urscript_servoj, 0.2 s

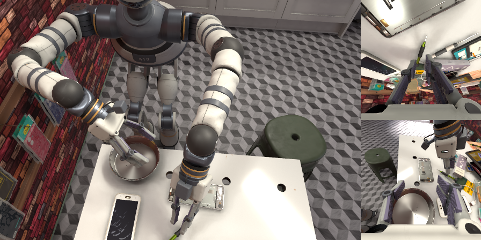R joints 127 20 102 77 109 56 -31, 549 86 134, 20 76 -62, 98 -14 15, 76. L joints 147 17 42 48 -45 -49 -11, 706 196 59, 51 -14 -85, 44 89 12, 22. Torso joints 308. Camera 891 196 745, -59 -3 -81, -8 100 2
servoj([2.2117, 0.3461, 1.7742, 1.3408, 1.9003, 0.9702, -0.5466]) # right
rq_move(94) # right
servoj([2.5573, 0.2932, 0.7260, 0.8433, -0.7895, -0.8508, -0.1951]) # left
rq_move(209) # left
set_torso([0.308])

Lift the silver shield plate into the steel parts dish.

servoj([2.5587, 0.3004, 0.7189, 0.8161, -0.7351, -0.9031, -0.0840]) # left
rq_move(255) # left
